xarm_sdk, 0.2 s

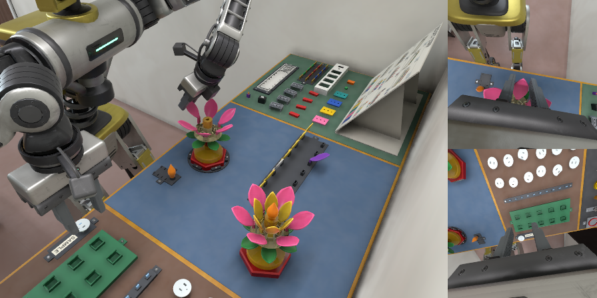R 300 -330 237, 0 0 -100, -21 -98 0, 38. L 244 105 167, -53 13 -84, 24 97 0, 29. Base. Camera 607 -522 633, -28 69 -66, 92 39 1
right.set_servo_cartesian([299.9, -329.8, 236.9, -180.0, 0.1, -12.2])
right.set_gripper_position(297)
left.set_servo_cartesian([244.4, 104.6, 167.0, -179.7, -33.0, 165.8])
left.set_gripper_position(226)
base.move(0.0, 0.0, 0.0)

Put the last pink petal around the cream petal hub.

left.set_servo_cartesian([243.2, 105.5, 165.0, -179.2, -32.8, 165.5])
left.set_gripper_position(213)
